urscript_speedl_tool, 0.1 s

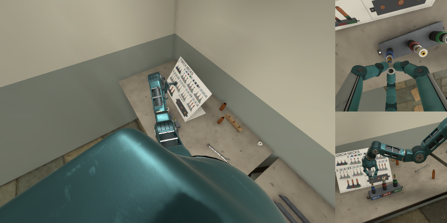R -39 648 515, 0 100 -1, -32 0 -95, 12, tips 0 -15 153, 12 7 153, -12 7 153. Base. Camera 817, 0 85 53, 100 0 0

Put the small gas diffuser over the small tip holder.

speedl(in_tool([-0.006, -0.006, 0.004, 0.00, 0.00, 0.00]), a=5)
rq_move(255)
set_thumb([0.000, 0.000, 0.000])
set_index([0.000, 0.000, 0.000])
set_middle([0.000, 0.000, 0.000])
set_base([0.000, 0.000, 0.00])
